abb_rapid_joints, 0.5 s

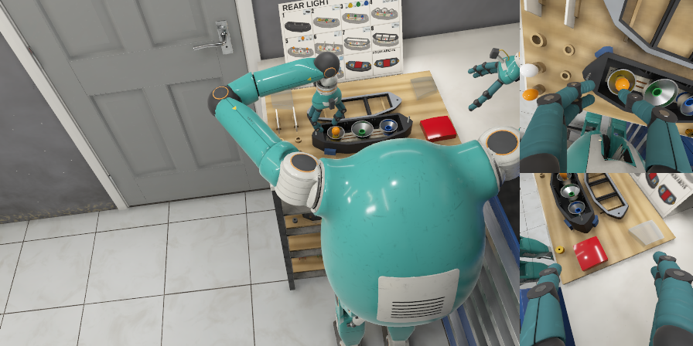R joints 108 112 -102 115 140 -55 25, 403 -321 1041, 22 62 -75, 94 -33 1, 126, tips 0 -75 146, 12 74 147, -12 74 147. L joints 92 58 -64 120 -84 95 8, 384 125 989, 0 1 -100, 27 -96 -1, 33, tips 0 26 146, 12 -24 147, -12 -24 147. Torso joints 468. Base. Camera -637 251 2099, 61 7 -79, -5 -99 -12
T_ROB_R: MoveAbsJ [107.9,111.7,-102.3,114.6,139.8,-54.5,25.1], vmax, fine, tool0;
T_ROB_R: g_MoveTo 126.1;
T_ROB_R: Set_thumb [0.0,-75.2,145.8];
T_ROB_R: Set_index [11.5,73.9,147.0];
T_ROB_R: Set_middle [-11.5,74.2,146.8];
T_ROB_L: MoveAbsJ [91.8,58.0,-63.8,119.8,-84.1,94.8,7.6], vmax, fine, tool0;
T_ROB_L: g_MoveTo 32.9;
T_ROB_L: Set_thumb [0.0,25.7,145.5];
T_ROB_L: Set_index [11.5,-24.2,146.9];
T_ROB_L: Set_middle [-11.5,-24.4,146.9];
Set_torso [467.7];
Set_base [0.0,0.0,0.0];

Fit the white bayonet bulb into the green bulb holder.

T_ROB_R: MoveAbsJ [107.9,111.6,-102.4,114.6,139.8,-54.5,25.1], vmax, fine, tool0;
T_ROB_R: Set_thumb [0.0,-74.8,146.1];
T_ROB_R: Set_index [11.5,74.1,147.2];
T_ROB_L: MoveAbsJ [83.0,78.4,-58.9,128.0,-81.3,91.6,-4.7], vmax, fine, tool0;
T_ROB_L: g_MoveTo 33.6;
T_ROB_L: Set_thumb [0.0,26.0,145.5];
T_ROB_L: Set_index [11.5,-24.8,147.1];
T_ROB_L: Set_middle [-11.5,-24.8,146.9];
Set_base [0.0,0.1,0.0];
